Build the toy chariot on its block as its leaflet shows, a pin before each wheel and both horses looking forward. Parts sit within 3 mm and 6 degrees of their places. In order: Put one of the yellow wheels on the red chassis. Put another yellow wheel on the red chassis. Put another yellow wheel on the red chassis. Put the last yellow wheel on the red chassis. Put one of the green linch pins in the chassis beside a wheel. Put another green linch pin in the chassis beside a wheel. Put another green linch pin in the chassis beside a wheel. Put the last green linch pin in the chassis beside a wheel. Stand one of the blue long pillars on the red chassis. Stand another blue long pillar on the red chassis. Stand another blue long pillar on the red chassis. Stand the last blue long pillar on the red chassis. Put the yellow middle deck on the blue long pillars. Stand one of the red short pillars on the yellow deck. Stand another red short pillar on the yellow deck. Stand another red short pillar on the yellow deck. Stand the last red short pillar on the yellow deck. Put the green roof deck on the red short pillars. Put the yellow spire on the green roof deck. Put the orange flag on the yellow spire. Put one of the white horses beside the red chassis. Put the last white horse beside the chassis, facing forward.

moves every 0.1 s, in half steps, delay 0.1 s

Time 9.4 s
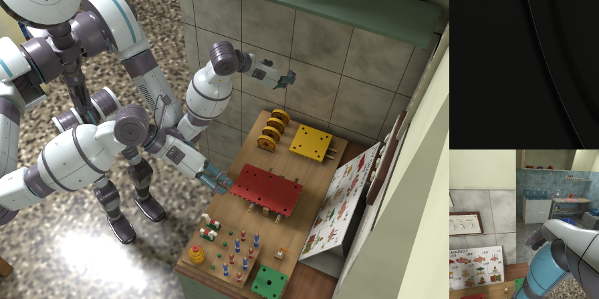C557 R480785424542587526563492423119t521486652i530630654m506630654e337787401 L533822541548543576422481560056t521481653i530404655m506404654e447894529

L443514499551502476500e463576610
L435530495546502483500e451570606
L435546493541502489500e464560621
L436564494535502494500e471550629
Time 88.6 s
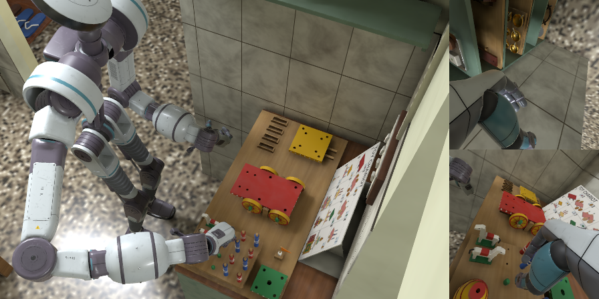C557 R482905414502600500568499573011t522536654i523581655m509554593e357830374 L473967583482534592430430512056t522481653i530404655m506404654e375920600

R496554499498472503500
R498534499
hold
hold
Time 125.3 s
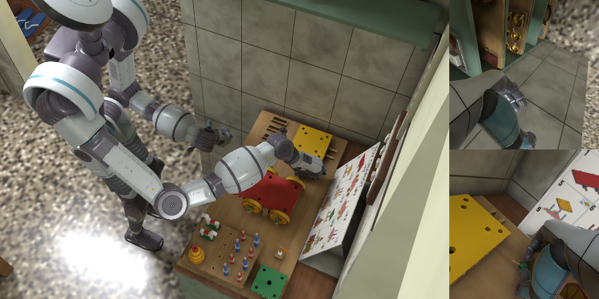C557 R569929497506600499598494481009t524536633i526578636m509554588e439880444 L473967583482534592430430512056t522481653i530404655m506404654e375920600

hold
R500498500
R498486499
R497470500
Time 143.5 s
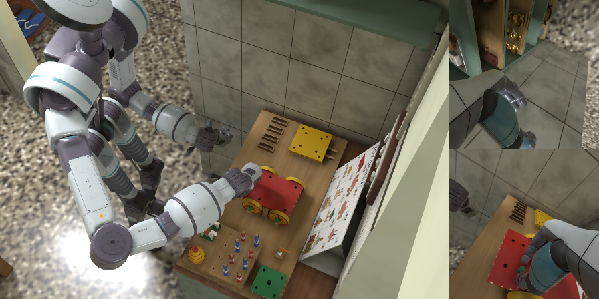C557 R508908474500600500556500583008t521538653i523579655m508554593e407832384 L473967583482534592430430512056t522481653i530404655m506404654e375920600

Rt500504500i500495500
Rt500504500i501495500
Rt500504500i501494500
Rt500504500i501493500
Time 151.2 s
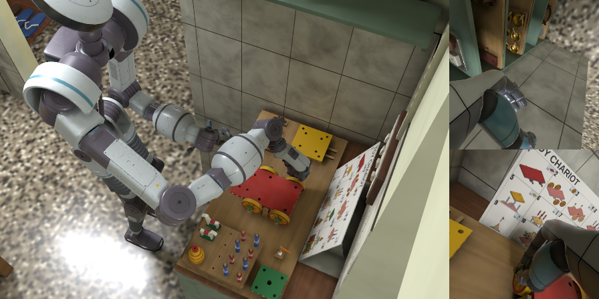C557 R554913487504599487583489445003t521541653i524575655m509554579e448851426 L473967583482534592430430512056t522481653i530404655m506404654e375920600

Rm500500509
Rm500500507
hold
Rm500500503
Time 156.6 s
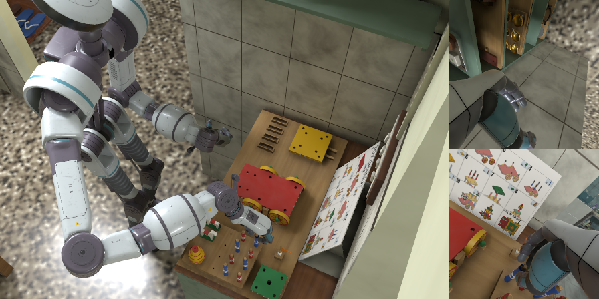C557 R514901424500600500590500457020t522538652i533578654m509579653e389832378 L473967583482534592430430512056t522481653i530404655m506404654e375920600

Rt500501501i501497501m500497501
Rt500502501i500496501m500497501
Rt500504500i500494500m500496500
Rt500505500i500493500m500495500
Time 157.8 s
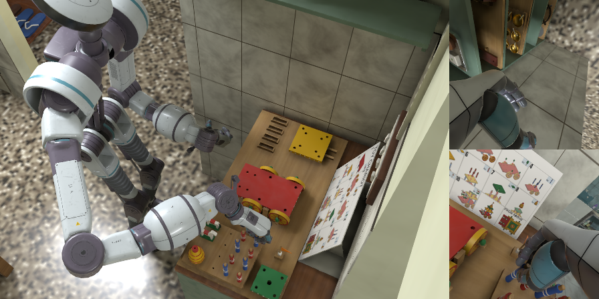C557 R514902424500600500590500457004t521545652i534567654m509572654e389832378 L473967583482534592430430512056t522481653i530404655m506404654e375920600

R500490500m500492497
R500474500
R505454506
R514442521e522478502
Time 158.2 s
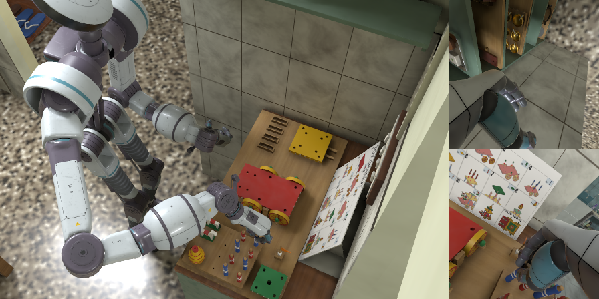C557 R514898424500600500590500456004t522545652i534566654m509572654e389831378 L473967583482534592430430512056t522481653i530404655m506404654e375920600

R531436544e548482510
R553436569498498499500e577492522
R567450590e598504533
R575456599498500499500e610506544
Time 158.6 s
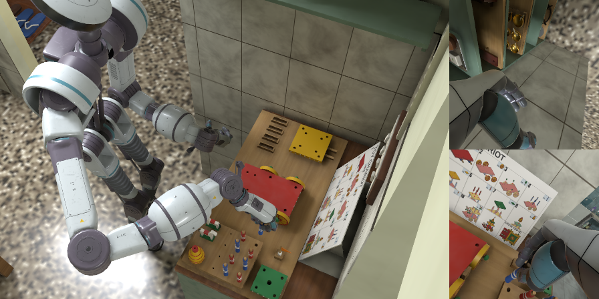C557 R521886434501600500590499457004t522545652i534566654m509572654e402829382 L472967583482534592430430512056t522481653i530404655m506404654e375920600

R576466602e611508553
R576480604498500499500e609510562
R575496606498500499500e607514568
R576506604497500498500e602516574
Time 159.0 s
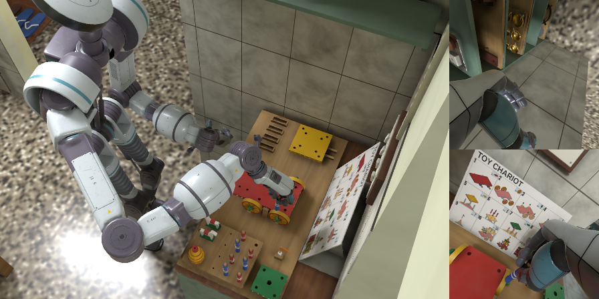C557 R534880452501600500590499457004t522545652i534566654m509572654e419830390 L473967583482534592430430512056t522481653i530404655m506404654e375920600

R572516596e590518573
R562518583500500497500e574516568
R542518560e549512548
R521518532500500497500
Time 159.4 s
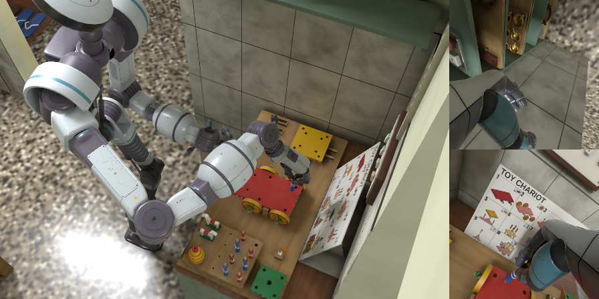C557 R549882472501600499590498457004t522545652i534566654m509572654e438833405 L473967583482534592430430512056t522481653i530404655m506404654e375920600

R507514511
hold
Rt501514496i499494498m500491496
hold
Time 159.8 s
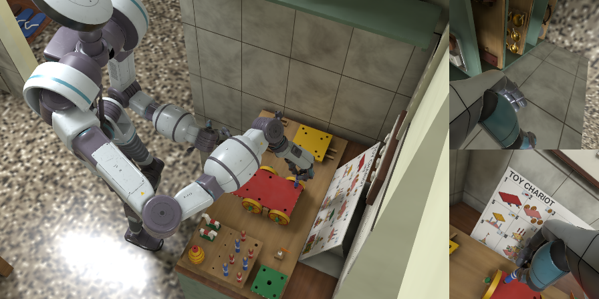C557 R552885476502600498590497457004t522545652i534566654m509572654e441835409 L473967583482534592430430512056t522481653i530404655m506404654e375920600

hold
R500502500
R499504502
R499506502
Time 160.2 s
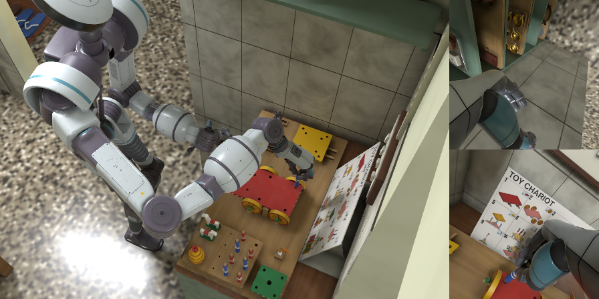C557 R552885476503600498590497457004t522545653i534566654m509572654e441835409 L473967583482534592430430512056t522481653i530404655m506404654e375920600

R499508502
R500508500
R500508500
R502508501
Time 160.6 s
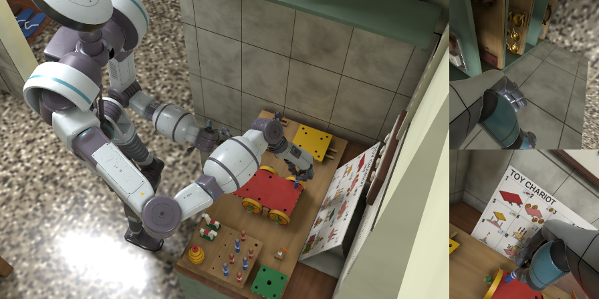C557 R552887477503600498590497457004t522545653i534566654m509572654e441836409 L473967583482534592430430512056t522481653i530404655m506404654e375920600

R500508500
R500508500
R500508500
R500510500
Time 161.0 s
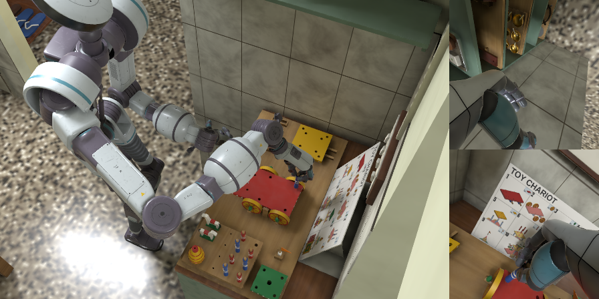C557 R552888476503600498590497457004t522545653i534566654m509572654e441836409 L473967583482534592430430512056t522481653i530404655m506404654e375920600

R500510500
R500506500
hold
hold
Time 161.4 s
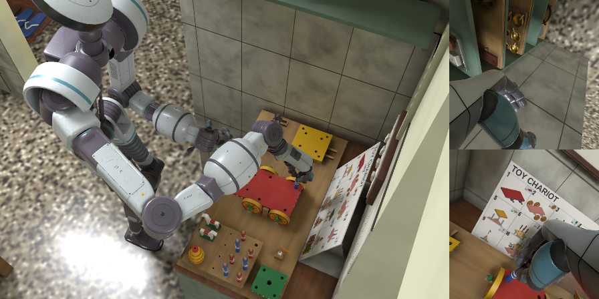C557 R552890477503600498590497457004t522545653i534566654m509572654e441837409 L473967583482534592430430512056t522481653i530404655m506404654e375920600

Rt501511497i499496499m499493497
Rt500504499i499499500m500497499
Rt500499500i500501500m500501500
R500502500
Rt500499500i500501500m500501500
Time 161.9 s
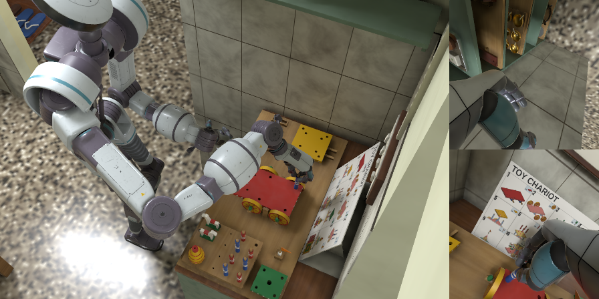C557 R552890477503600498590497457005t522544653i534567655m509573655e441837409 L473967583482534592430430512056t522481653i530404655m506404654e375920600

Rt500499500i500501500
Rt500497500i500503500m500503500
Rt500494499i501511500m500506499
Rt500494500i500512500m500506500
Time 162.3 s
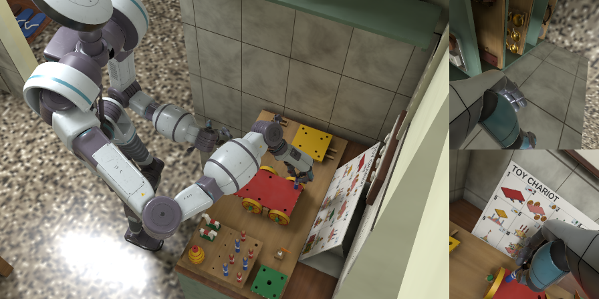C557 R552890477503600498590497457009t521542653i534569655m509575655e441838409 L473967583482534592430430512056t522481653i530404655m506404654e375920600

Rt500497500i499507500m500502500
R500494500t500500501m500499500
R500472500
R497448498i500499500m500499500
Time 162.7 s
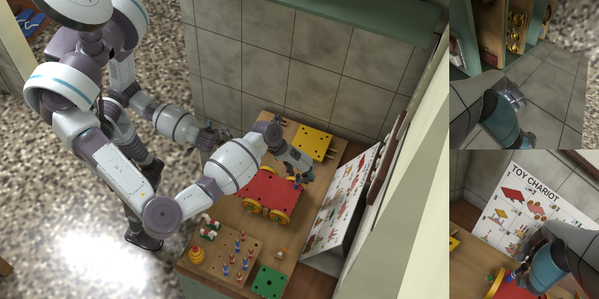C557 R552889477503600498590497457021t521537653i534579654m509579654e441837409 L473967583482534592430430512056t522481653i530404655m506404654e375920600

R487432490e495464484
R474436475t500498500i500501500m500502500e482464471
R451454449i500502500e455474450
R429484425e427488434
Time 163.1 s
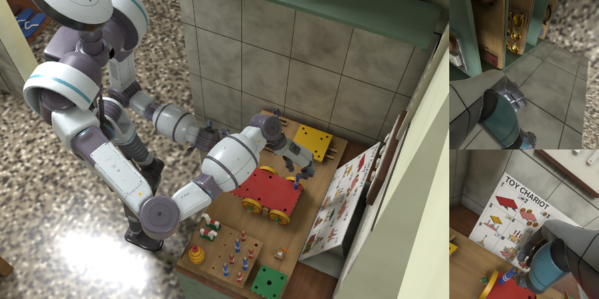C557 R549878475503600498590496457021t521537654i534578654m509579654e439832406 L473967583482534592430430512056t522481653i530404655m506404654e375920600

R414506408500500503500e406494425
R411518403e392496427
R409530405502500504500e386498432
R411534406e381496438
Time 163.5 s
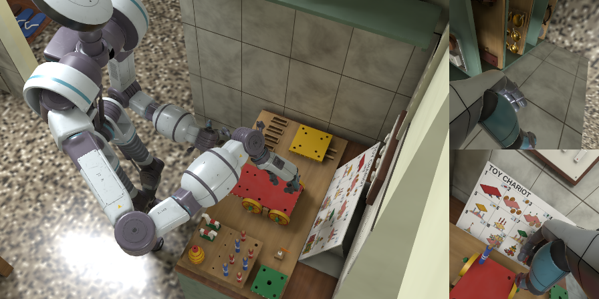C557 R534878458502600498590497457024t521536654i534580654m509580654e422830392 L473967583482534592430430512056t522481653i530404655m506404654e375920600

R411534406e379492444
R409534405e377488450
R409534405e377484456
R411536406503500502500e379480464
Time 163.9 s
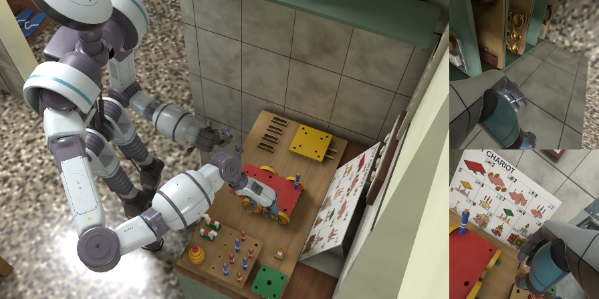C557 R515884438502600499590498457024t521536654i534580654m509580654e397829380 L473967583482534592430430512056t522481653i530404655m506404654e375920600

R421532416e391480474
R435526430e411478481
R459526458
R480520480
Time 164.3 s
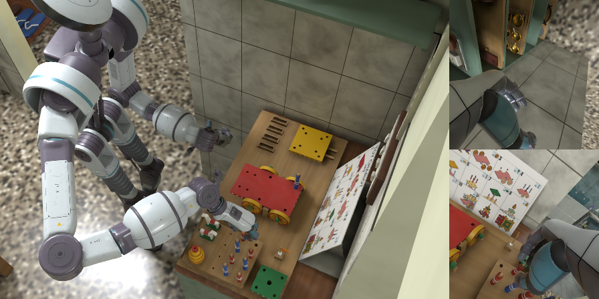C557 R498892420501600500590499457024t521536654i534580654m509580654e372824373 L473967583482534592430430512056t522481653i530404655m506404654e375920600

hold
R498504499
R500502500
hold
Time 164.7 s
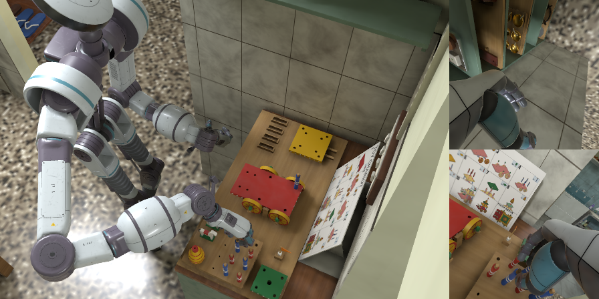C557 R497894419501600500590499457024t521536654i534580654m509580654e371824373 L473967583482534592430430512056t522481653i530404655m506404654e375920600

R500504500
R500522500499502502500
R500540500
R502542501500500503500
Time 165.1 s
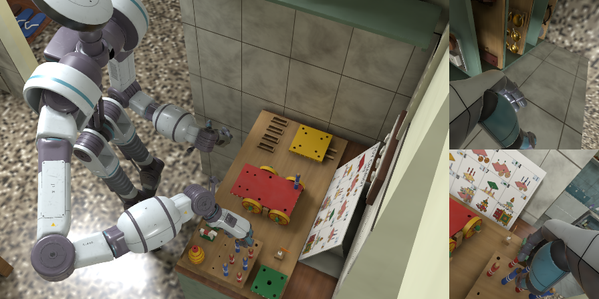C557 R497895418500600500590500456024t521536654i534580654m509580654e371825373 L473967583482534592430430512056t522481653i530404655m506404654e375920600

R502530501t500503500i500499500m500499500
R500516500t500506500i500495500m500496500
Rt500506500
Rt500506500i500495500m500495500
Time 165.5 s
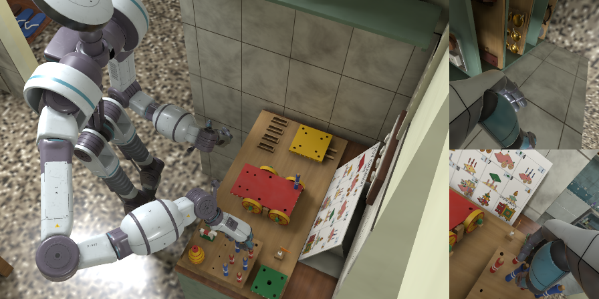C557 R497902419499600500590501456018t521539654i534577655m509578654e373827374 L473967583482534592430430512056t522481653i530404655m506404654e375920600

Rt500505500i500495500m500495500
Rt500505500i500495500m500495500
Rt500501500i500495500m500495500
Rt500504498i499499499m500499499
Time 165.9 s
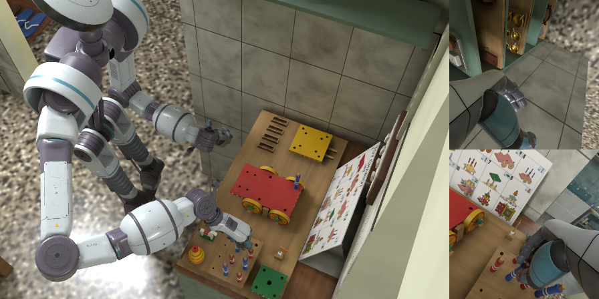C557 R497902419499600500590501456009t521544654i534573655m509573655e372827374 L473967583482534592430430512056t522481653i530404655m506404654e375920600

Rt501511496i499497498m500497498
Rt502518494i499495497m499495497
Ri499493498m499493497
Ri498492498
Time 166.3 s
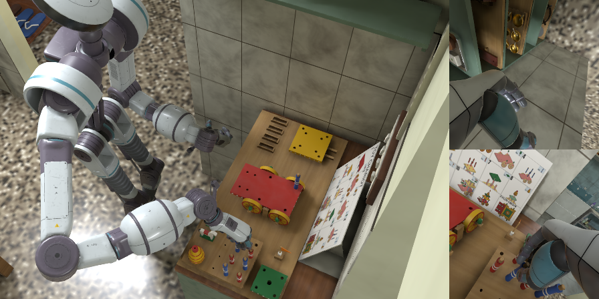C557 R497902419499600500590501456006t522547653i534572654m509573654e372827374 L473967583482534592430430512056t522481653i530404655m506404654e375920600

R500496500
R500482500i498492497
R500464503
R500444510
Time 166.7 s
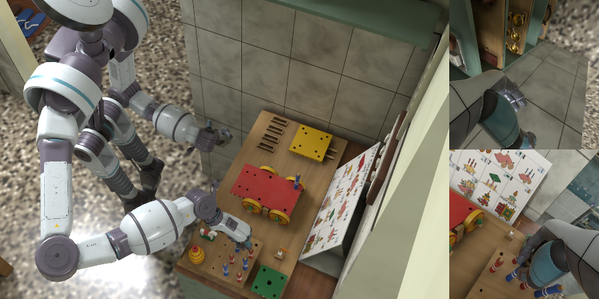C557 R497901419499600500590501456005t522547653i534572655m508573654e372827374 L473967583482534592430430512056t522481653i530404655m506404654e375920600

R499434527e510478497
R502432562498500499500e530484500
R502444595
R504466622
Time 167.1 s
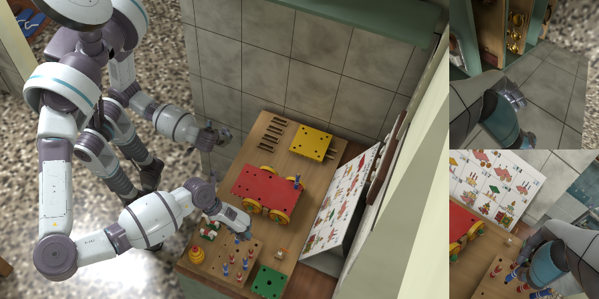C557 R497886427501600500590499456005t522547653i534572654m508572654e377824374 L473967583482534592430430512056t522481653i530404655m506404654e375920600

R510478631500500500500
R523488634e611534536
R535494631e624534546
R556496624498500499500e634532558
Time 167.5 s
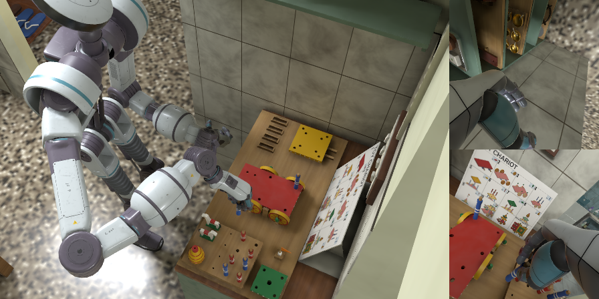C557 R499882453501600499590499456005t522547653i534572654m508572654e398830381 L473967583482534592430430512056t522481653i530404655m506404654e375920600

R573502615e634532568
R590504603t501514495e629526575
R597506593e620522577
R592506581498500499500e600516573
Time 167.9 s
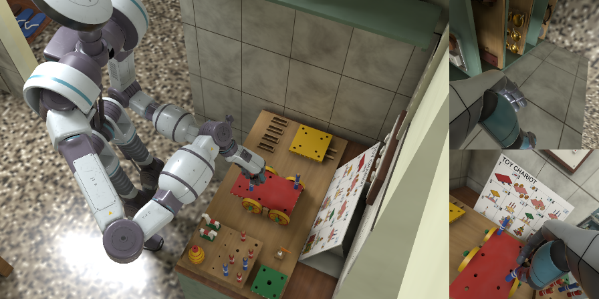C557 R515883475501600499590499456005t522547653i534572654m508573654e425836395 L473967583482534592430430512056t522481653i530404655m506404654e375920600

R575508566e578512563
R549508541
R524514518
hold
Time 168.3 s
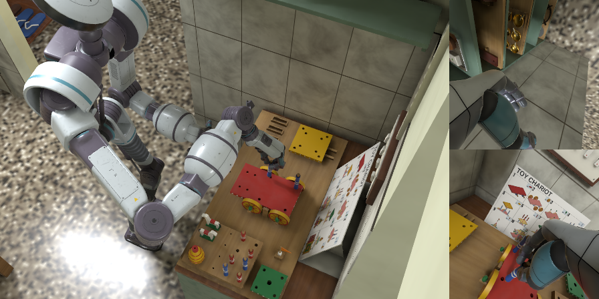C557 R528884488501600498590498456005t522547653i534572654m508573654e436838405 L473967583482534592430430512056t522481653i530404655m506404654e375920600

R500504497
Rt500513496
R500502500501500498500
hold
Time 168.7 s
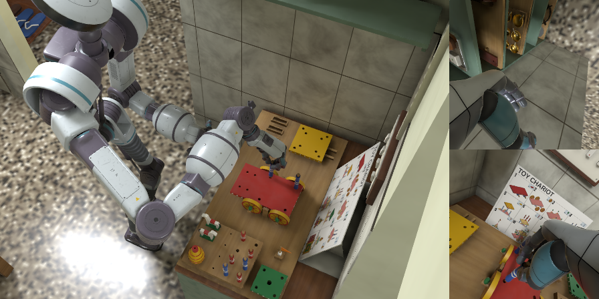C557 R528885487502600498590498456005t521547653i534572654m508573654e436838405 L473967583482534592430430512056t522481653i530404655m506404654e375920600

hold
R499502502
R498504503
R498508503
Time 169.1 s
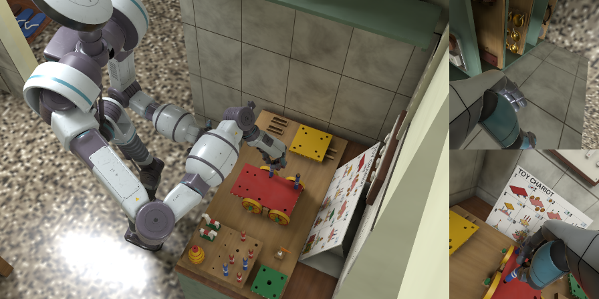C557 R528885488502600499590498456005t521547653i534572654m508573654e436839405 L473967583482534592430430512056t522481653i530404655m506404654e375920600

R499508502
R500508500
R500508500
R500510500
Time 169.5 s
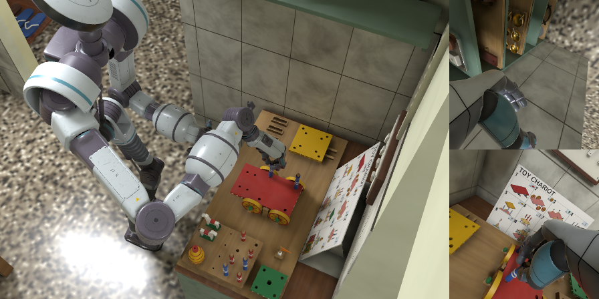C557 R528887488502600499590498456005t521547653i534572654m508573654e436839405 L473967583482534592430430512056t522481653i530404655m506404654e375920600

R500510500
R500508500
R500508500
R500508500
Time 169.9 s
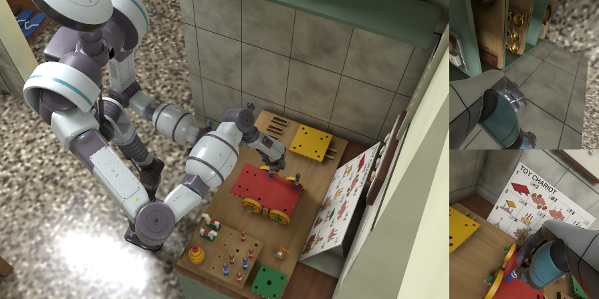C557 R528889488502600499590498456005t521547653i534572654m508573654e435840406 L473967583482534592430430512056t522481653i530404655m506404654e375920600

R500508500
hold
hold
hold
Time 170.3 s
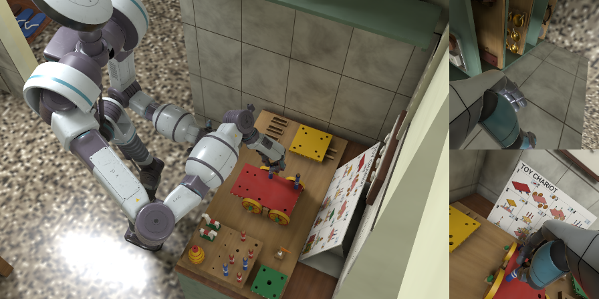C557 R528890488502600499590498456005t521547653i534572654m508572654e435841406 L473967583482534592430430512056t522481653i530404655m506404654e375920600

Rt500507498i499496499m500496499
Rt500501500i500499500m500499500
Rt500499500i500501500m500501500
hold
Rt500499500i500501500m500501500
Ri500501500m500501500
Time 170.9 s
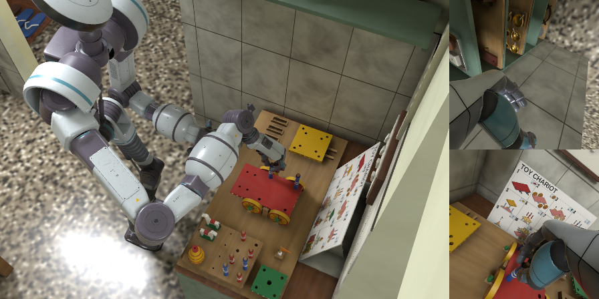C557 R528890488502600499590498456009t521544653i534573655m508574654e435841406 L473967583482534592430430512056t522481653i530404655m506404654e375920600

Rt500495500i500505500m500505500
Rt500493500i500506500m500506500
Ri500504500m501505500
Rt500497500i500501500m501501500
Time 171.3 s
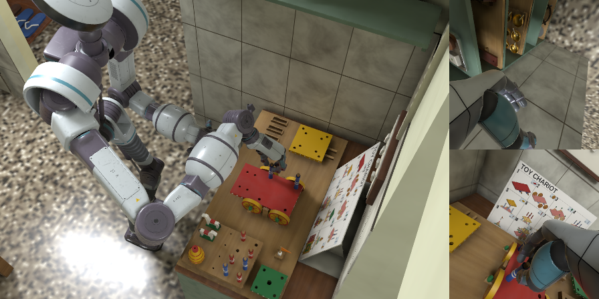C557 R528890488502600499590498456019t521539653i534579655m508579654e435841406 L473967583482534592430430512056t522481653i530404655m506404654e375920600

R500486500m501498500
R500460500m500498500e508476496
R494448488i500499500
R487462465
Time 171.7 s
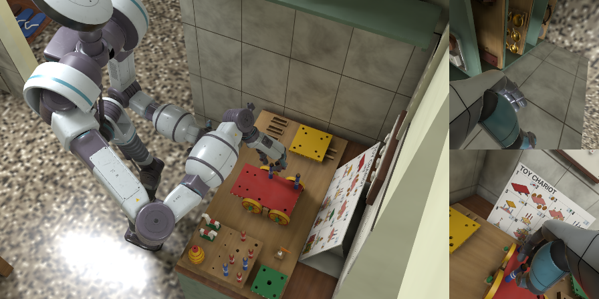C557 R528885488502600499590497456020t521538653i534579655m509578654e436838404 L473967583482534592430430512056t522481653i530404655m506404654e375920600

R478488430t500498500i500501500m500502500
R470502396e421484436
R462512372e399480424
R460514365502500501500e390478427
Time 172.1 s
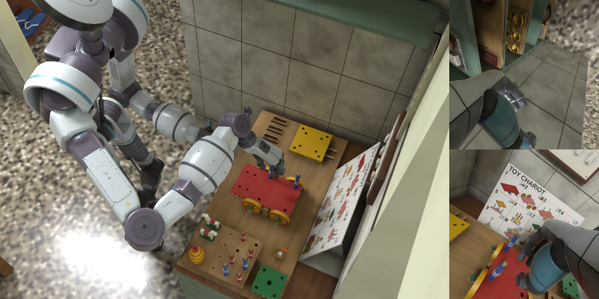C557 R524882476502600498590497456023t521536653i534579655m509580654e427836397 L473967583482534592430430512056t522481653i530404655m506404654e375920600

R460518365e386482435
R460514365e387478443
R459518367500498503500e390476450
R460518365e392474457
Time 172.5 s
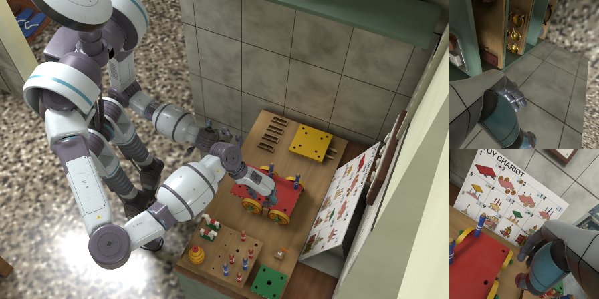C557 R515886445501600499590498456024t521536653i534579655m509580654e398830381 L473967583482534592430430512056t522481653i530404655m506404654e375920600

R461516364e396472465
R461518364e401472471
R462516372e412472477
R466516387502500501500
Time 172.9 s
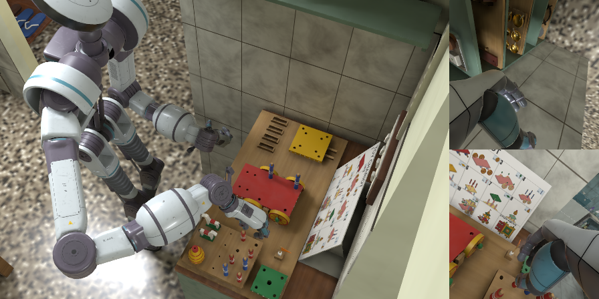C557 R508890417500600499590499457024t521536653i534579655m509580654e378824374 L473967583482534592430430512056t522481653i530404655m506404654e375920600

R475516415
R487516452
R495514484
R500508497
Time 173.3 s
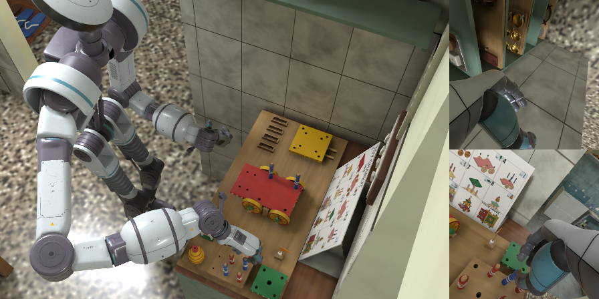C557 R503893402500600500590500457024t521536653i534579655m509580654e371823373 L473967583482534592430430512056t522481653i530404655m506404654e375920600

hold
hold
hold
R500520500
R500540500501502498500
